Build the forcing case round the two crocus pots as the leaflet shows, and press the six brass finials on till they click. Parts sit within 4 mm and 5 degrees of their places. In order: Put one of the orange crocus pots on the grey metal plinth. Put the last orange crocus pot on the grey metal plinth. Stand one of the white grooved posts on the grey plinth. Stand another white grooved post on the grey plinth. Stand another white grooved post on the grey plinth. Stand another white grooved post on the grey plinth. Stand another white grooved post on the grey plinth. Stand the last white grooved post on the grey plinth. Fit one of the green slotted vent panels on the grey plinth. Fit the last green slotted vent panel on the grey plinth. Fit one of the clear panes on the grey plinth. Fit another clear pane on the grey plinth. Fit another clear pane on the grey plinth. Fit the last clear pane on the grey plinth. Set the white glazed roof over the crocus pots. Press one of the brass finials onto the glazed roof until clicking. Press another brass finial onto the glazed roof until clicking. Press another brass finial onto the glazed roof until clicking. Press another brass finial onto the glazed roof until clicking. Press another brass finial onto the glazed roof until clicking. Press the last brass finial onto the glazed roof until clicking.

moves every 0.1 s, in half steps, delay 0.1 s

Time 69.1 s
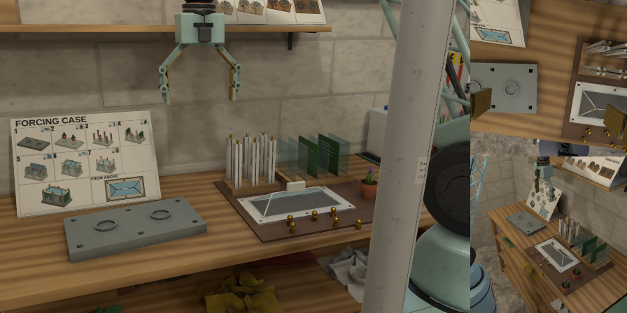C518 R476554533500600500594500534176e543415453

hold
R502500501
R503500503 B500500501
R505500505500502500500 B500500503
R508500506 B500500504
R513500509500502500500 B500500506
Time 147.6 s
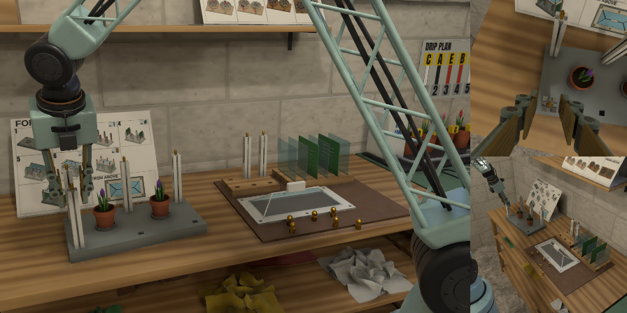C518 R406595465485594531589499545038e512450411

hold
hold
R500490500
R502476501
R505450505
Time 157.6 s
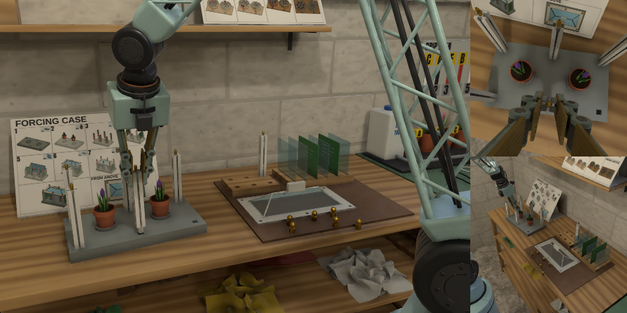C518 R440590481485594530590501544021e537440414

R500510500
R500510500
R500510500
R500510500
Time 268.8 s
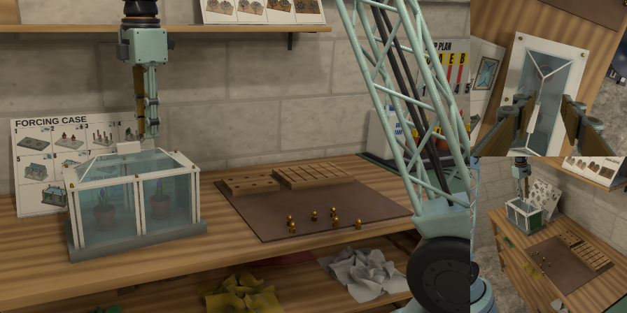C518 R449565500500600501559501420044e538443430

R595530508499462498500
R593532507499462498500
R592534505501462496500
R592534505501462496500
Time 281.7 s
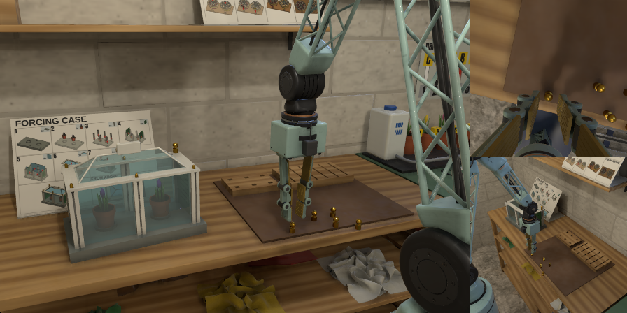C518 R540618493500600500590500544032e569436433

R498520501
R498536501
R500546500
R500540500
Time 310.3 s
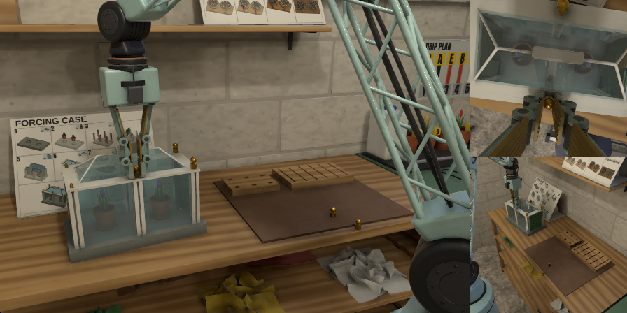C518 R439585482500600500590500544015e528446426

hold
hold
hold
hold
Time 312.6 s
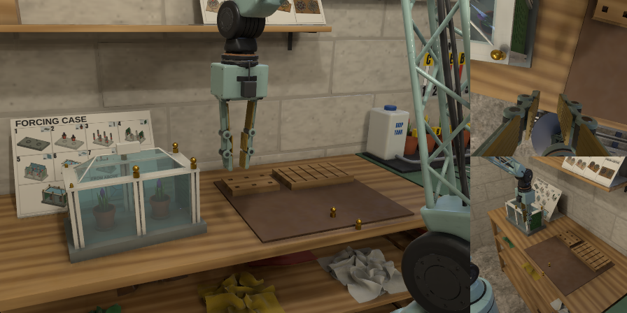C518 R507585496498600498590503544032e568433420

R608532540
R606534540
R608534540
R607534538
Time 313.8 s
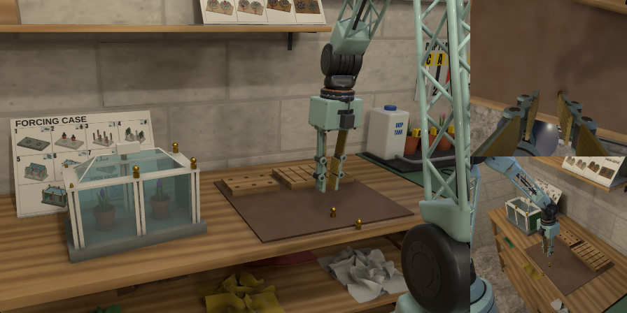C518 R569611516497600498590503544032e583438443

R516542504
R502520501
R500508500
hold
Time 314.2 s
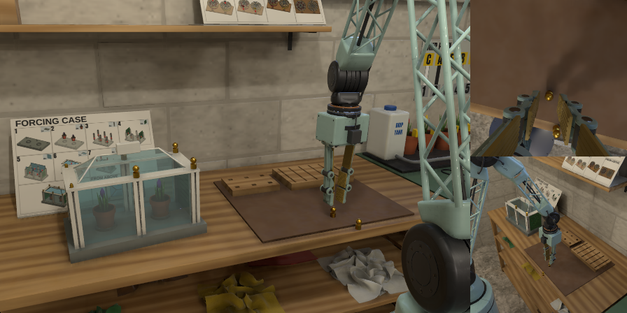C518 R573618517499600499590501544032e583440447

hold
hold
R500508500
R500520500502500499500
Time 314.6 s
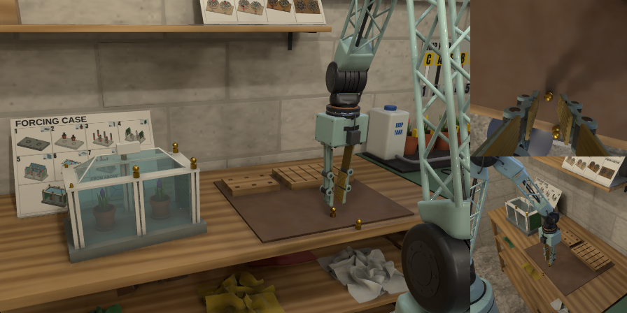C518 R573618517500600499590500544032e582440448

R500536500
R500544500
R500540500
R500526500
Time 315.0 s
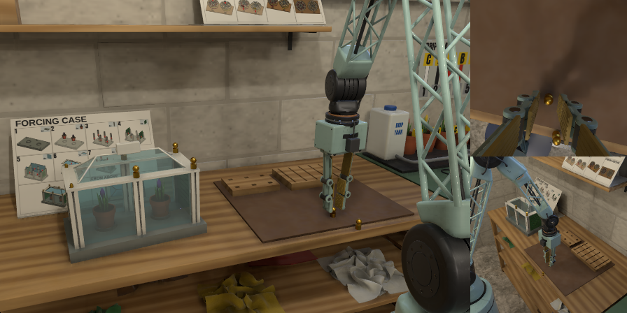C518 R573626517500600500590500544032e581443454

R500512500
hold
R500500500
R500498500502500499468
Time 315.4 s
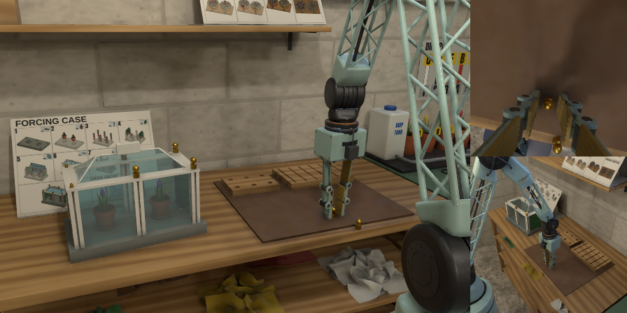C518 R573629517500600500590500544032e581443456

hold
hold
hold
hold
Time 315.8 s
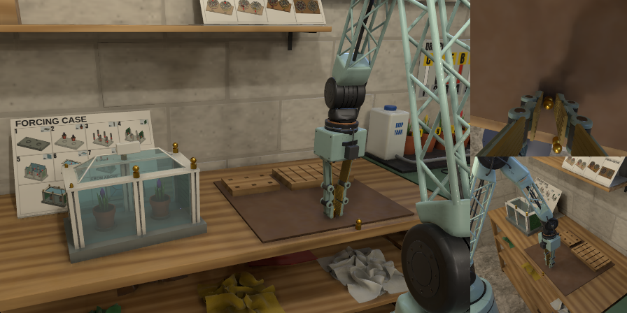C518 R573628517500600501590499544015e581443455

hold
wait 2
R498488501
R494470500
R479446499
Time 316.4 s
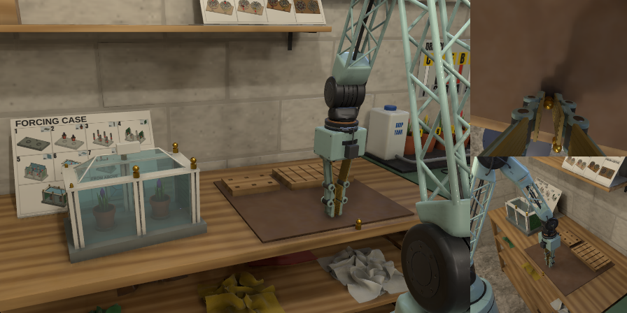C518 R572626517500600501590499544015e581442453

R463430499
R440424499
R423426498
R410430497
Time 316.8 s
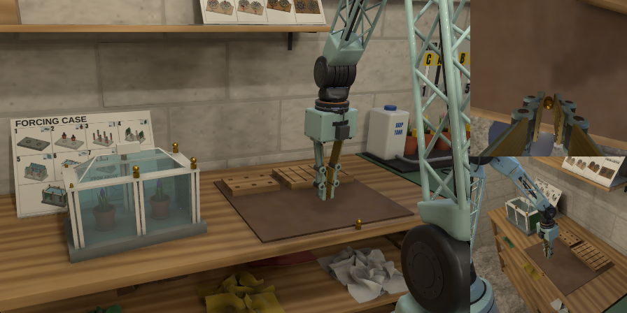C518 R561611517502600502590498544015e578437440

R406434496
R402438497497498505500
R400442497
R398444498
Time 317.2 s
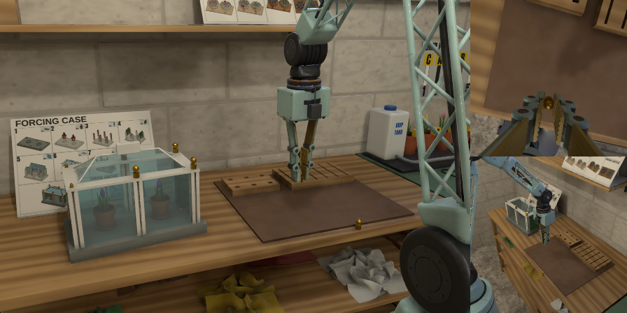C518 R541597516502600502589497545015e573435432

R396446498
R396448498
R396452498
R396454498
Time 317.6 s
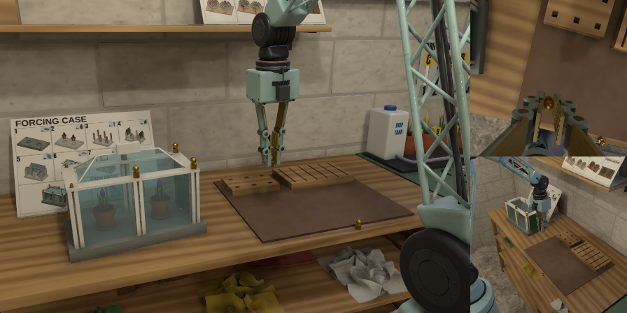C518 R520586516502600501589498545015e567435430

R394454497
R392456497
R392458497
R392460497
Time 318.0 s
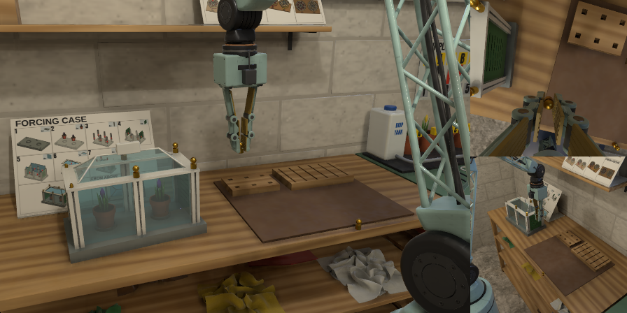C518 R498577515502600501589498545015e559437431

R391464496
R389468496
R387470495
R386474493
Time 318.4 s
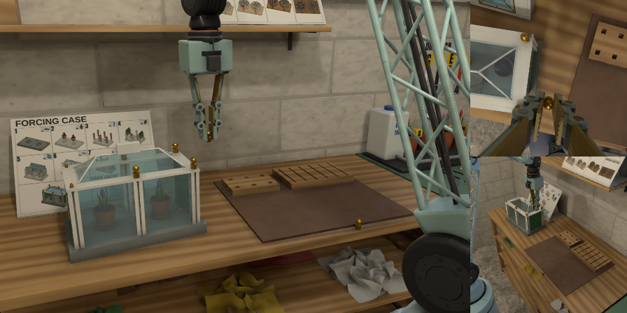C518 R476569515502600501589498545015e549440433

R388478490
R387482488
R385484487
R384488485
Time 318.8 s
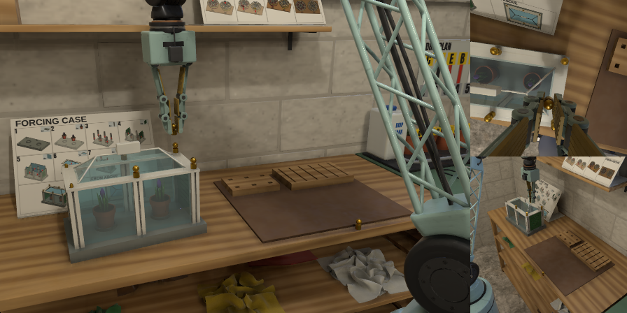C518 R453564512502600501589498545015e536446436

R386492482
R385494481
R385496479499500504500
R386500476
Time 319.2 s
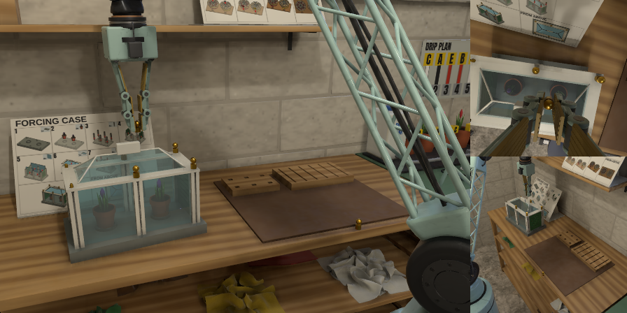C518 R429562508502600501589498545015e521453439

R384506477
R386514476
R388520476
R394532474
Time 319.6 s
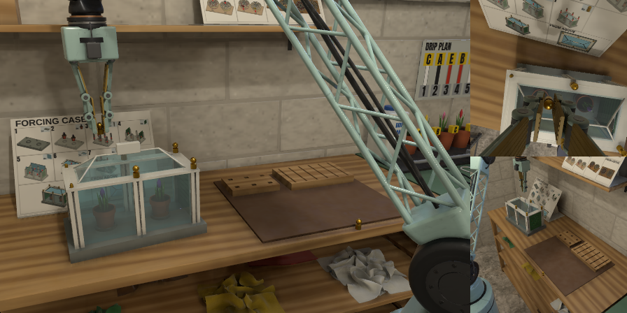C518 R406564503502600500589498545015e504464441

R403544476
R425560482
R449566488
R474556494
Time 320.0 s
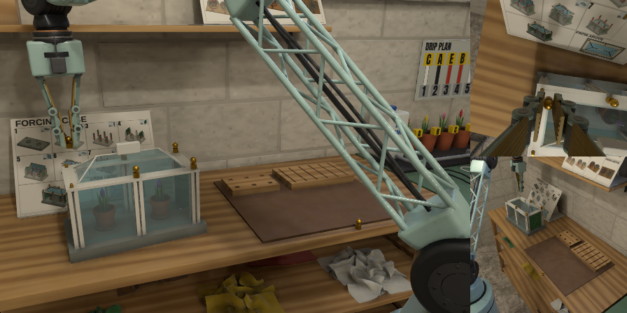C518 R390575499502600500589498545015e491474442

R489540499
R498522501
hold
hold
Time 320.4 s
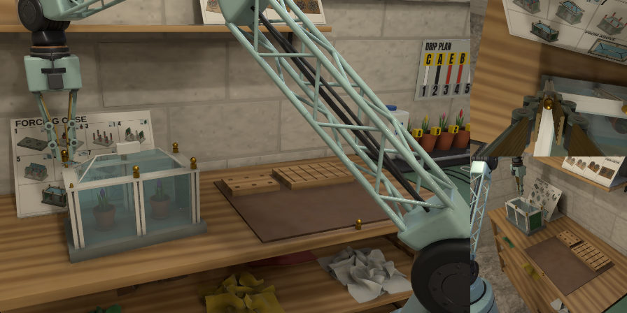C518 R389580499500600500589500545015e491475443

hold
R502506499
R502508499
R502510499
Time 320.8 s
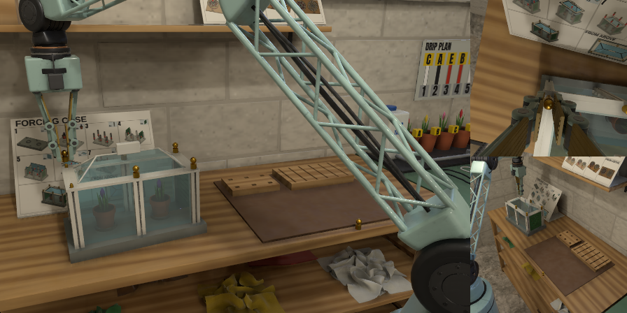C518 R389581499500600500589500545015e491474443

R500510500
R500510500501502502500
R500510500
R500508500
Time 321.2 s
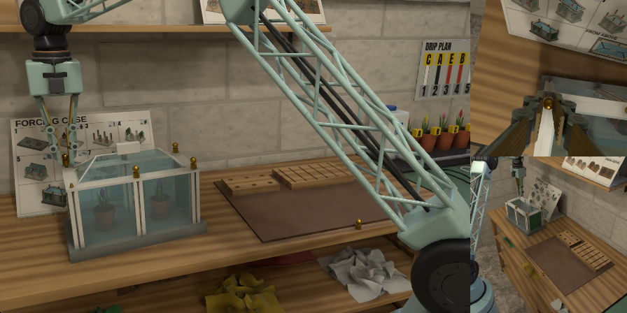C518 R389583499499600500590500544015e491474443

R500510500
R500512500
R500510500
hold
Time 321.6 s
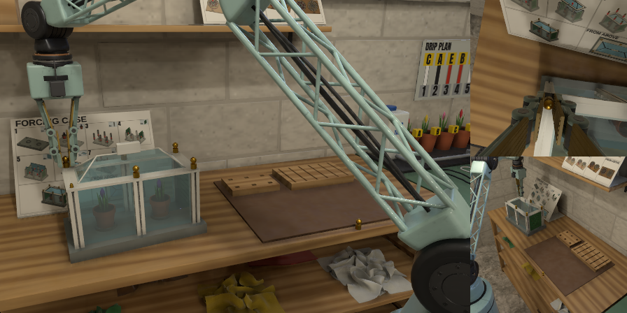C518 R389584499499600501590501544015e491474443

hold
R500500500
hold
hold
hold
R500500500500500500517
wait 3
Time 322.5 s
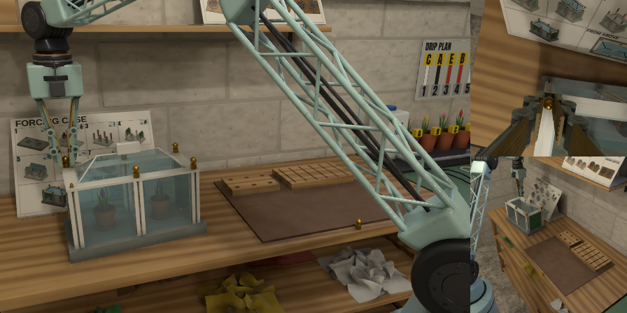C518 R389584499499600501590501544026e491474443

hold
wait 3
R500490500
R502478499
R513454501
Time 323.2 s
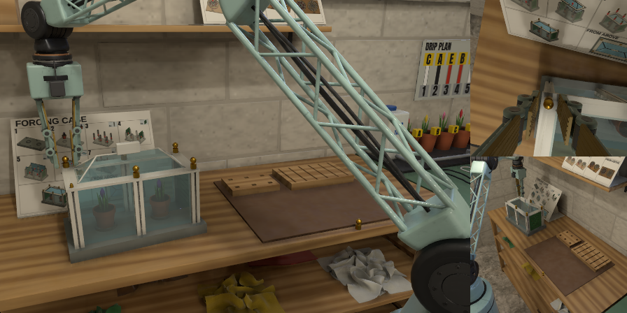C518 R389583499499600501590501544032e491474442

R527436501
R554428502
R577436502
R597452506
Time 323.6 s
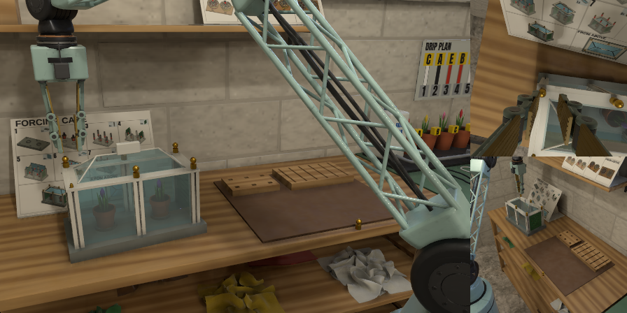C518 R397571499499600501590501544032e501465440

R604464504
R611476506
R613484505
R615492505
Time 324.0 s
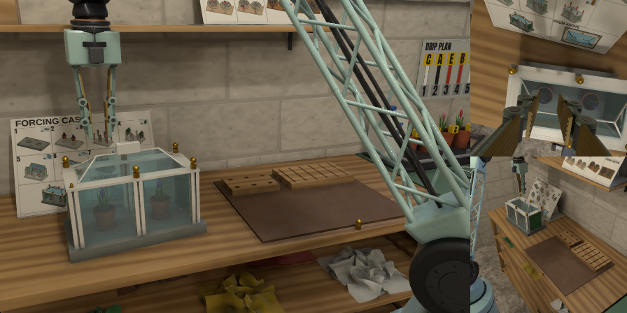C518 R419564500497600501590502544032e520452435

R615496503498500494500
R613500505
R615502505
R615504505
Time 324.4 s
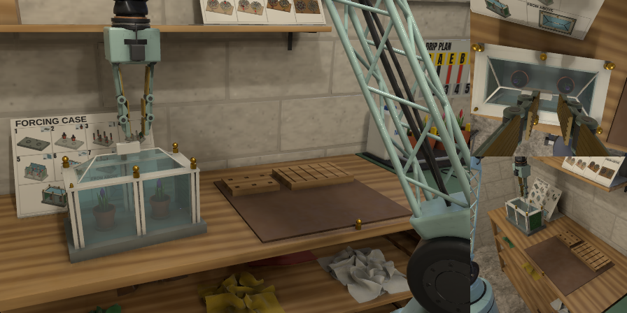C518 R443564501498600501590502544032e536444431

R615508505
R613510505
R615512503
R613514503
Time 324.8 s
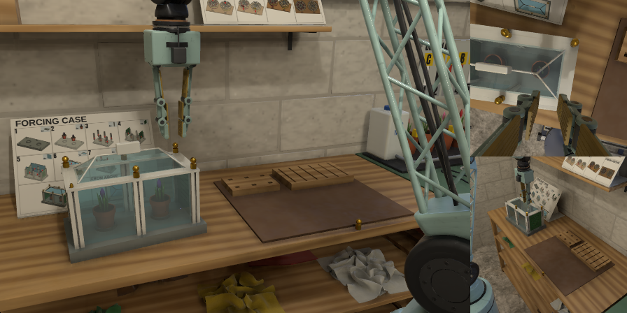C518 R466565502498600500590502544032e551438426

R613518503
R613520503
R613522503
R611524504
